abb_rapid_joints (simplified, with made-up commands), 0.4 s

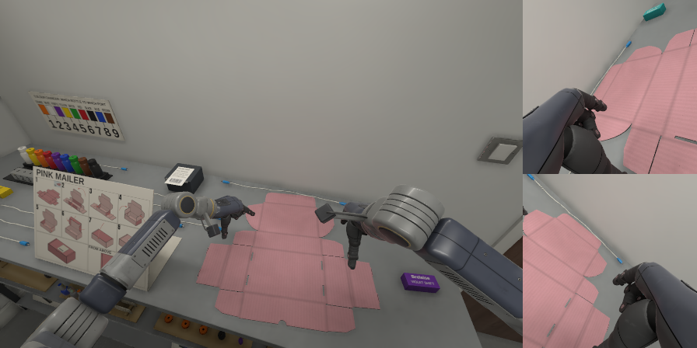R joints 43 68 -72 117 43 -97 57, 472 -142 1085, 0 0 -100, 100 0 0, 72, tips 15 -12 123, 15 105 124, 6 43 74, -10 40 66, -21 39 60. L joints 43 46 -63 73 66 -53 -35, 607 149 936, 16 -16 -97, -70 67 -23, 72, tips 15 12 123, 15 -106 124, 6 -44 74, -10 -40 67, -21 -39 59. Torso joints 660. Base. Head 7 38. Camera 120 11 1534, 78 10 -62, 13 -99 0
T_ROB_R: MoveAbsJ [43.3,68.1,-72.2,116.6,42.9,-97.0,57.1], v10, fine, tool0;
T_ROB_R: g_MoveTo 71.6;
T_ROB_R: Set_thumb [15.1,-12.3,123.0];
T_ROB_R: Set_index [15.5,105.5,123.8];
T_ROB_R: Set_middle [5.9,43.2,74.3];
T_ROB_R: Set_ring [-10.2,40.3,66.4];
T_ROB_R: Set_little [-21.1,39.2,59.9];
T_ROB_L: MoveAbsJ [42.9,45.7,-63.0,73.4,66.4,-52.8,-35.1], v10, fine, tool0;
T_ROB_L: g_MoveTo 71.9;
T_ROB_L: Set_thumb [15.2,12.3,123.0];
T_ROB_L: Set_index [15.4,-105.6,123.8];
T_ROB_L: Set_middle [6.1,-43.6,74.2];
T_ROB_L: Set_ring [-10.0,-40.2,66.5];
T_ROB_L: Set_little [-21.1,-39.4,59.3];
Set_torso [660.3];
Set_base [0.0,0.0,0.0];
Set_head [7.4,37.8];

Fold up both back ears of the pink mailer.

T_ROB_R: MoveAbsJ [51.8,62.6,-74.1,104.4,51.9,-74.6,25.8], v200, fine, tool0;
T_ROB_R: g_MoveTo 47.8;
T_ROB_R: Set_thumb [15.2,4.3,122.6];
T_ROB_R: Set_index [15.5,86.1,119.5];
T_ROB_R: Set_middle [5.9,43.1,74.2];
T_ROB_R: Set_ring [-10.3,40.5,66.2];
T_ROB_R: Set_little [-20.8,39.3,60.0];
T_ROB_L: MoveAbsJ [42.1,45.2,-62.3,69.7,68.1,-51.3,-38.9], v50, fine, tool0;
T_ROB_L: g_MoveTo 48.9;
T_ROB_L: Set_thumb [15.2,-3.7,123.6];
T_ROB_L: Set_index [15.4,-86.2,120.4];
T_ROB_L: Set_ring [-10.0,-40.3,66.4];
T_ROB_L: Set_little [-20.8,-39.4,59.2];
Set_base [-0.2,0.2,0.0];
